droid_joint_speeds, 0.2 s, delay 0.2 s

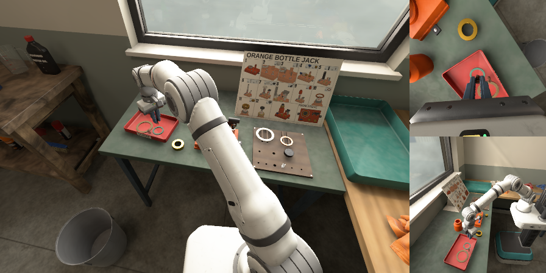R joints -39 52 63 0 65 -9, 601 428 96, 0 -1 -100, -74 67 -1, 10. Torso joints 488. Base. Camera 1 156 684, 65 5 -75, 8 -100 0

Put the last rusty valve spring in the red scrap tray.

[-0.08, 0.73, -1.13, 0.00, 0.41, 0.08, 1.00, 0.000, 0.000, 0.000, 0.00]
